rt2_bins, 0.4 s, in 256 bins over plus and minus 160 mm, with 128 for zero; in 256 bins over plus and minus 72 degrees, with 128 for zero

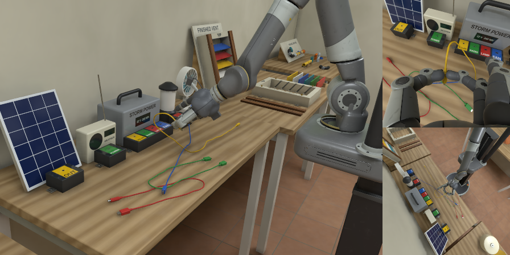R 553 233 174, 70 18 -69, 27 -96 3, 2, tips 0 -16 156, 30 97 176, 0 10 159, -30 95 177. Base. Camera -93 1257 646, 46 -81 -37, -85 -52 9

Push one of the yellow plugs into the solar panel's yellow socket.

0 134 206 129 136 100 114 255 128 128 128 128 128 128 128 128 128 128 128 128 128 128 128
